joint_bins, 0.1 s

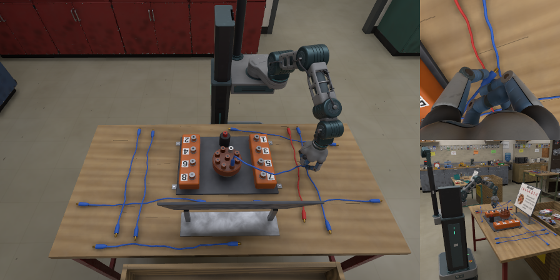R joints 66 13 45 81 1 56 -16, 212 -594 57, -2 5 -100, 44 -90 -5, 9, tips 0 -16 160, -15 0 130, 0 12 155, 23 0 97. Torso joints 570. Base. Camera -236 -1190 990, 0 62 -78, 100 -1 0

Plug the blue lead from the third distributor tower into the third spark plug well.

122 124 119 146 157 111 115 0 128 128 128 128 128 128 128 128 128 128 128 128 128 128 128 128
